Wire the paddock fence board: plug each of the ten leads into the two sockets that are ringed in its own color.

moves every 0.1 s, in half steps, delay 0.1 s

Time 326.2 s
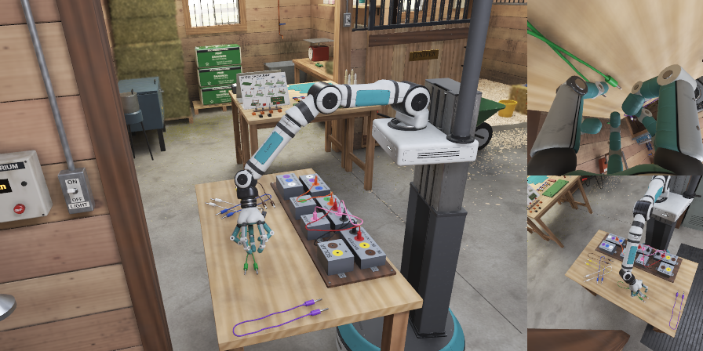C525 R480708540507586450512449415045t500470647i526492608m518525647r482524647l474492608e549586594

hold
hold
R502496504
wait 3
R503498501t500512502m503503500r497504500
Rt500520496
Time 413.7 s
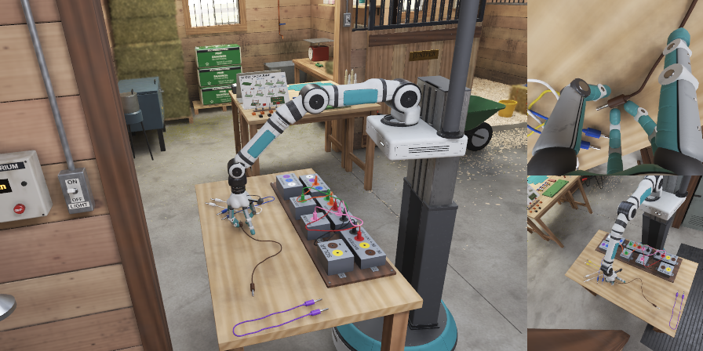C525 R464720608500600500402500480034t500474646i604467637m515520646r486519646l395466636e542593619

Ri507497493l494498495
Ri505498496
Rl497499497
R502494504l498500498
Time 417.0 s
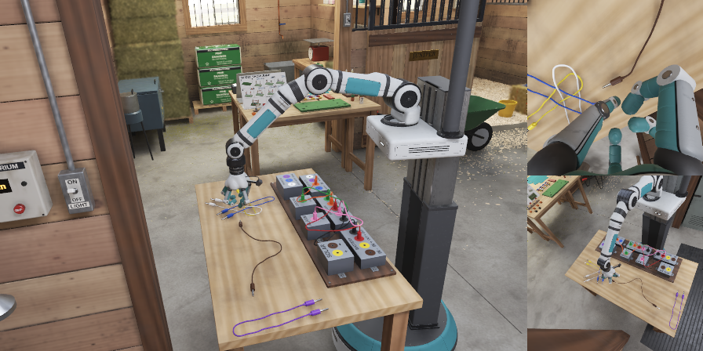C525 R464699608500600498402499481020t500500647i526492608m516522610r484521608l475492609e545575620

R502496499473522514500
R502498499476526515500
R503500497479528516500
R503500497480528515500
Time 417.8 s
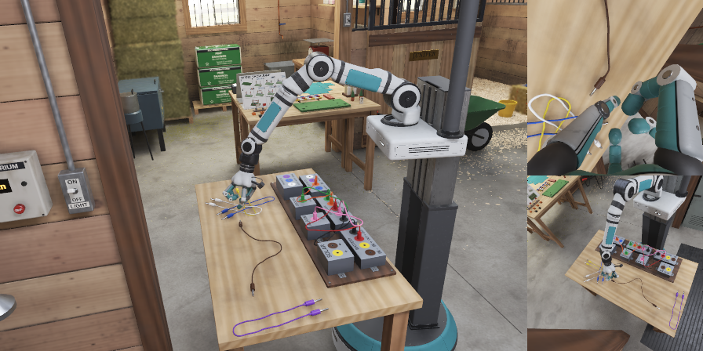C525 R463699605470592475406477526020t500500647i526492608m516522608r484522608l475491608e549563625

R504502494503534516500
R504504494506534515500
R502506495509534511500
R502506495511534510500
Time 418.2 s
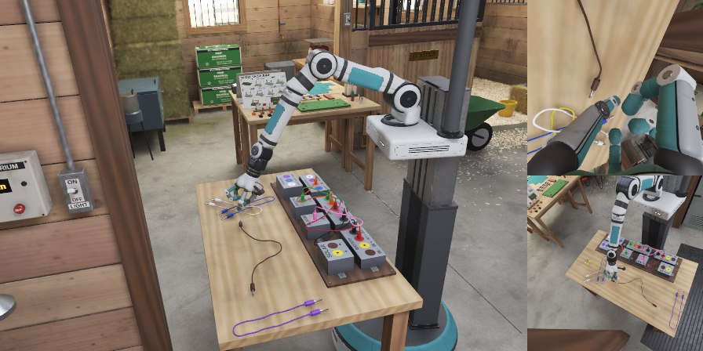C525 R463700604456588485418467546020t500500647i526492608m516522608r484522608l475491608e550562621

R504504494513534510500
R504504494516532506500
R502506495517532504500
R502506495514534503500
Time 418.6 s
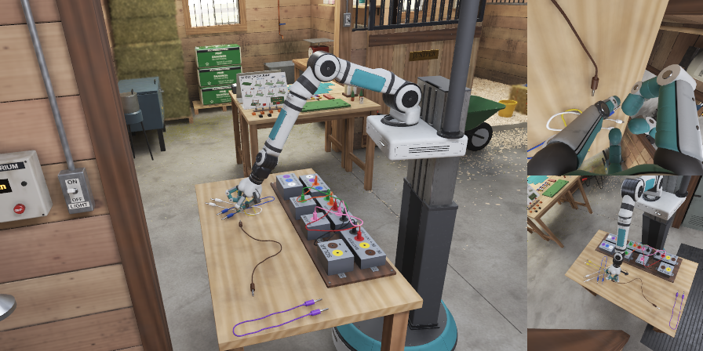C525 R463701603449586506434457561020t500500647i526492608m516522608r484522608l475491608e551563613

R502506495513536501500
R500506496513536499500
R498504496509536496500
R501504497506536493500
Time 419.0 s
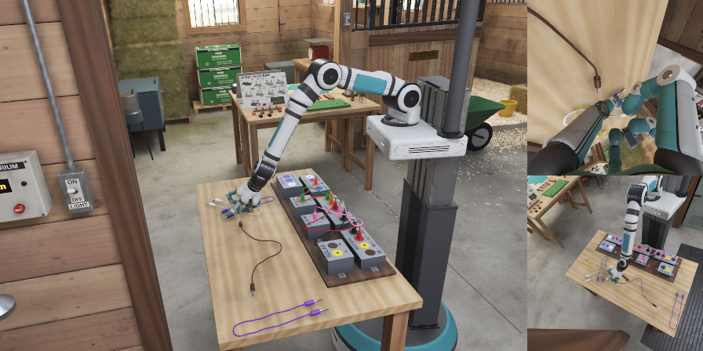C525 R463703602453584528451449571020t500500647i526492608m516522608r484522608l475491608e550569605

R502504499503536492500
R500504500500534489500
R498504501497534488500
R498504501493534488500
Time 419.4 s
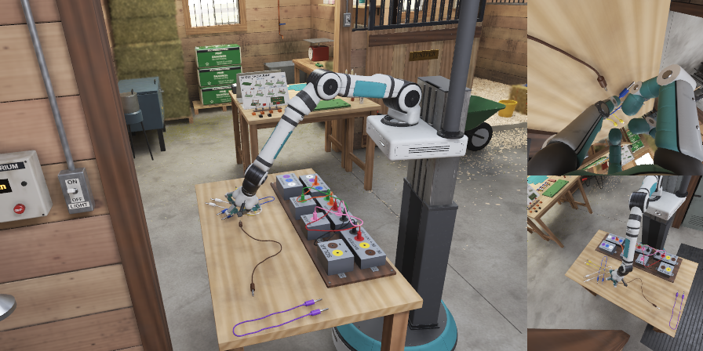C525 R463705602471586542470451582020t500500647i526492608m516522608r484522608l475491608e549580601

R500504500489532485500
R501502502487530484500
R499502503485530485500
R500500504486522489500
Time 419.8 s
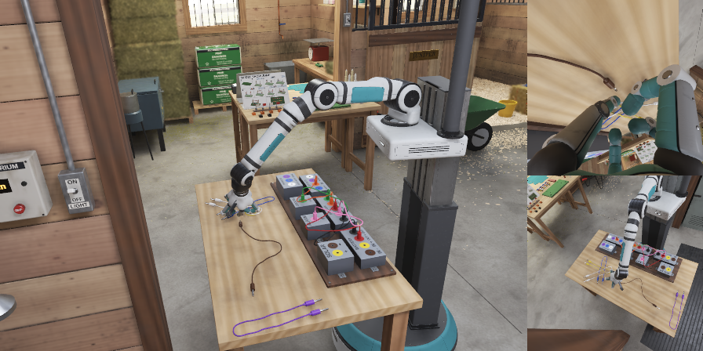C525 R463706602488591540484459590020t500500647i526492608m516522608r484522608l475491608e547586603

R502500504491510495500
hold
hold
hold
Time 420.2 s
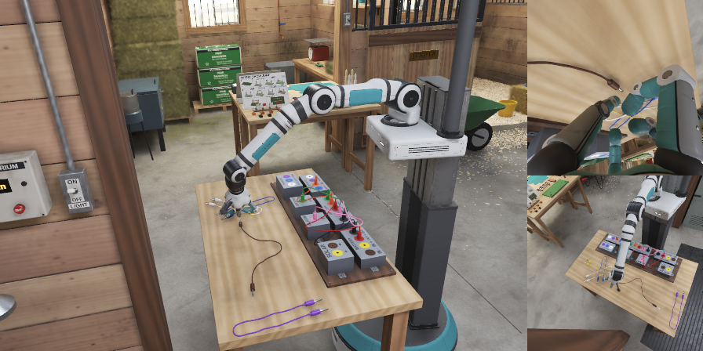C525 R463707602497594535492465593020t500500647i526492608m516522608r484522608l475491608e546590605

Rt500513488
Rt500518483
Rt500517482
Rt500513481
Rt500510481
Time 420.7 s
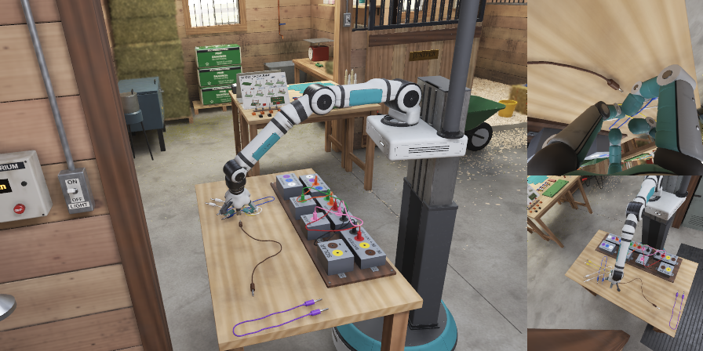C525 R463707602497594535492465593031t500516632i526492608m516522608r484522608l475491608e546590605

Rt500507481
Rt500505482
Rt500503486
hold
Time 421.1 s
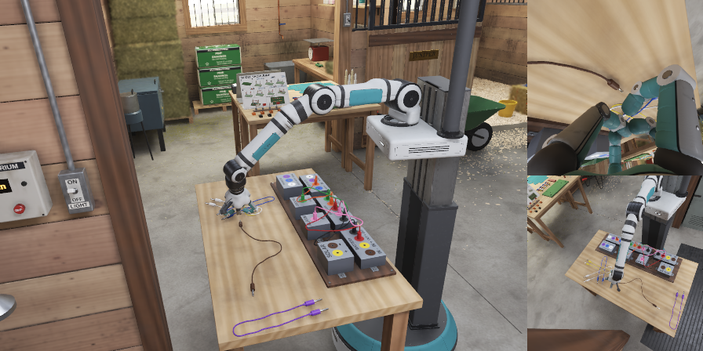C525 R463707602497594535492465593037t500527609i526492608m516522608r484522608l475491608e546590605

Rt500500496
hold
hold
Rm496494503r505494503
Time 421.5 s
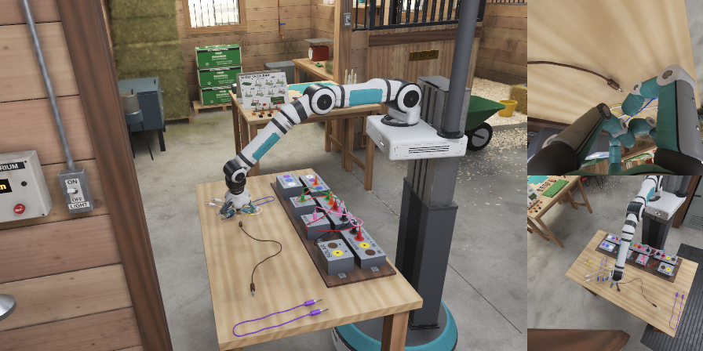C525 R463707602497594535492465593038t500528600i526492608m516522608r484522608l475491608e546590605

hold
Rm496494502r505494502
Rm496495503r504495503
Rm497496503r502496504
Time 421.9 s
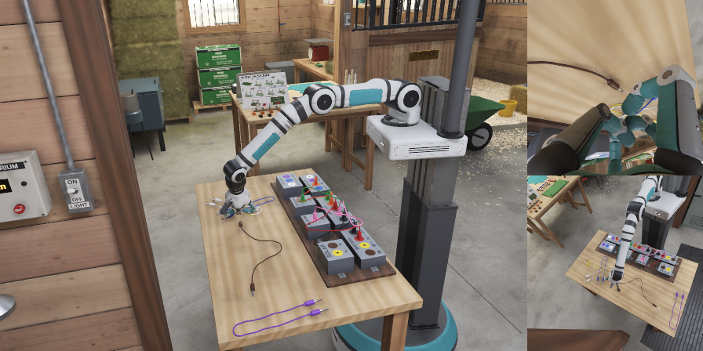C525 R463707602497594535492465593030t500528600i526492608m512516611r488516611l475491608e546590605

Rm498497504r502498504
Rm499499505r500499505
Rm500500505r500500505
Rm500501506r499501506
Rm501502506r499502506
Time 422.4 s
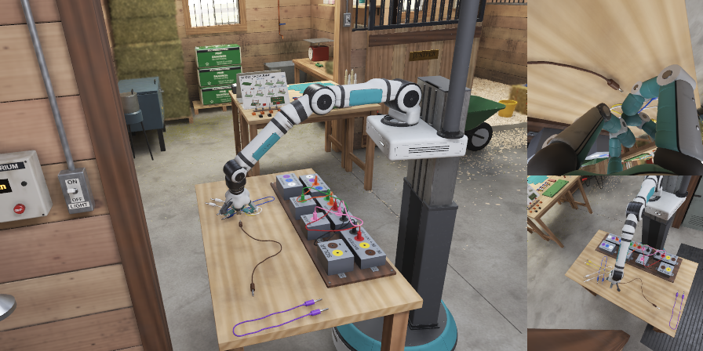C525 R463707602497594535492465593026t500528600i526492608m510514619r490514620l475491608e546590605

Rm501502506r499502506
Rm501502506r499502506
Rm495493501r505493501
Rm499499504r500499504
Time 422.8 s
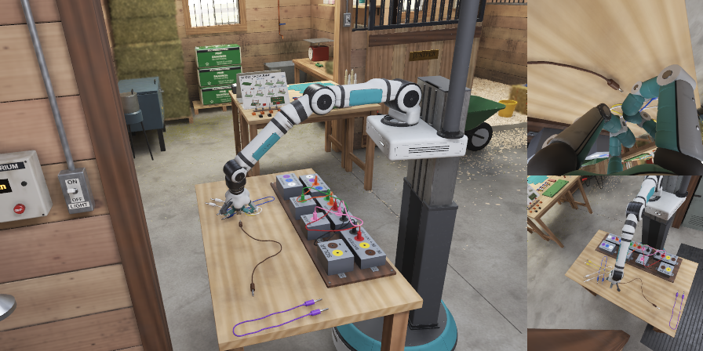C525 R463707602497594535492465593029t500528600i526492608m512516626r488516627l475491608e546590605

Rm501501505r499501505
Rm503504506r497504506
Rm503504506r497504506
Rm503503505r498503505
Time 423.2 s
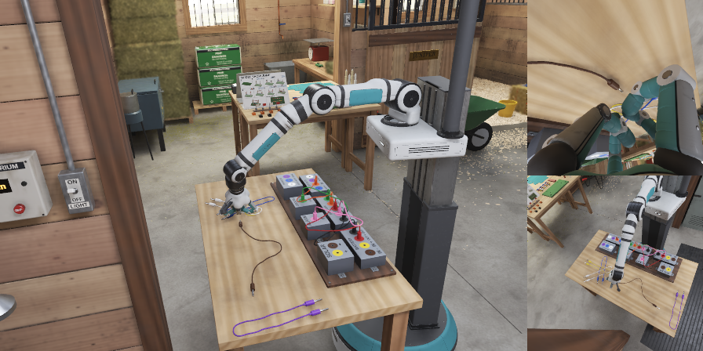C525 R463707602497594535492465593029t500528600i526492608m511516631r488516632l475491608e546590605

Rm503503505r498503505
Rm502503505r498504505
Rm502504505r497504505
Rm502504505r497504505
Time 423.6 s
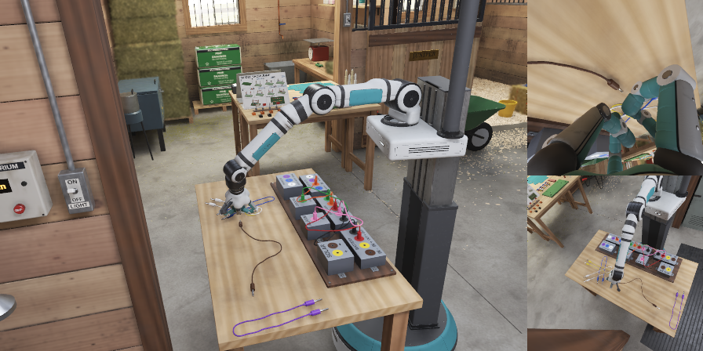C525 R463707602497594535492465593036t500528600i526492608m515520638r485521639l475491608e546590605

Rm503504505r497504505
Rm503504504r497504504
Rm503504504r497504504
R503502501m502502502r498502502
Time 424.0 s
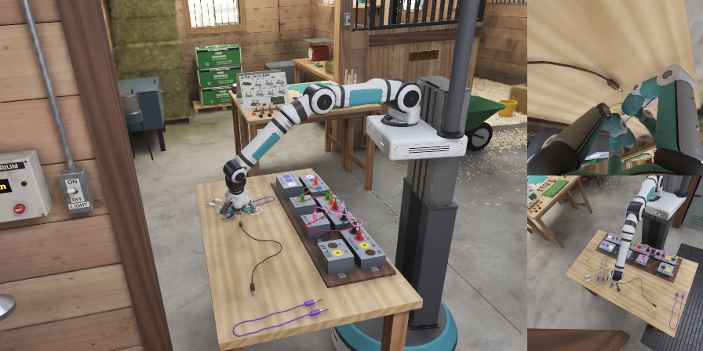C525 R463707602497594535492465593043t500528600i526492608m518524643r482525644l475491608e546590605

R505530502m502502502r498502502
R507558501m502502502
R505562502
R503548501
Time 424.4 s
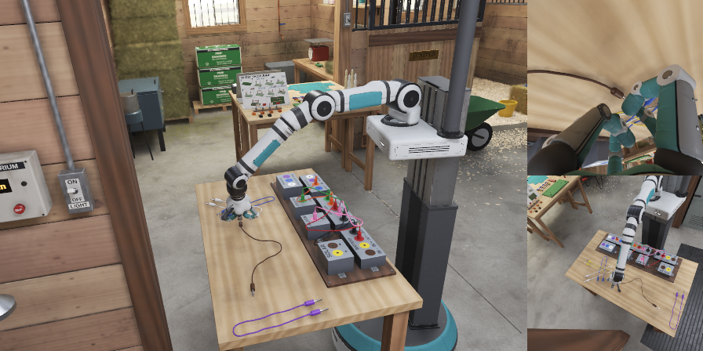C525 R463717602497594535492465593048t500528600i526492608m520528646r480527646l475491608e545599605

R503530501
R503518501
R501508502
hold
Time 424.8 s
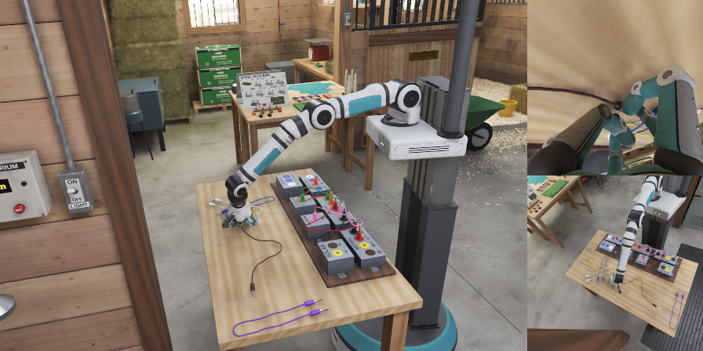C525 R463722601497594535492465593048t500528600i526492608m521528647r480527646l475491608e546604605

Rt500500499
hold
Rt500500501m497497501r503497501
Rt500500501
Rm497496501r503497501
Rm497496501r503496501
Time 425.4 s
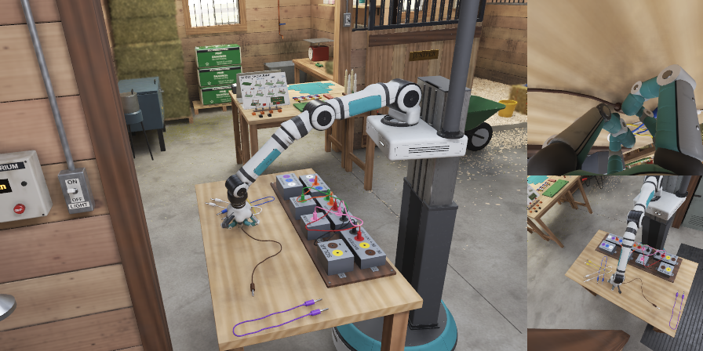C525 R463722602497594535492465593046t500528600i526492608m519526647r481526647l475491608e546605605

Rm498496501r502496501
Rm497496501r502496501
Rt500500499m497496500r503496500
Rt500500498m497495500r503496500
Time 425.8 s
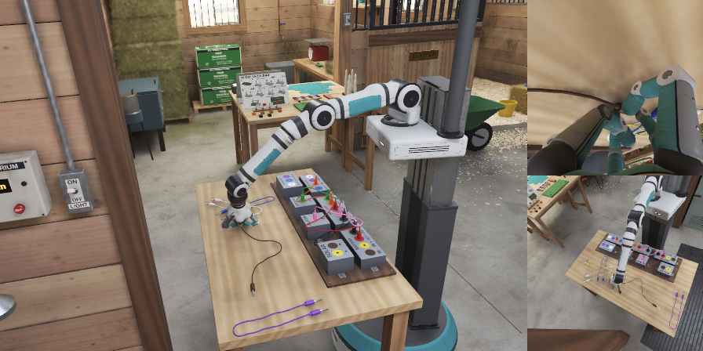C525 R463722602497594535492465593039t500528600i526492608m516522649r484522648l475491608e546605605

Rm496495499r504495499
Rm496494498r504495499
Rt500500501m495494498
Rm495495498r505496499
